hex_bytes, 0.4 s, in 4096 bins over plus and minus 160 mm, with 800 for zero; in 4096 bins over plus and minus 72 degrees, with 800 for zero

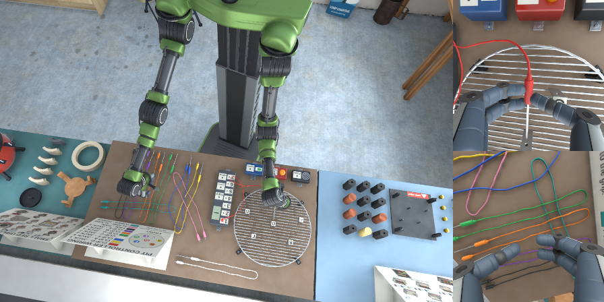R -403 1434 435, 0 100 0, -41 0 -91, 22, tips 0 -20 130, 12 19 131, -12 19 131. L 243 1449 365, -9 97 23, 97 13 -19, 5, tips 0 11 127, 12 -12 130, -12 -11 130. Base. Camera 2389, 0 91 41, 100 0 0

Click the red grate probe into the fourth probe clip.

800800800800800800D358008008008008008008008008007BB8047D78027DF806FFF800800800800800800800800800800800800
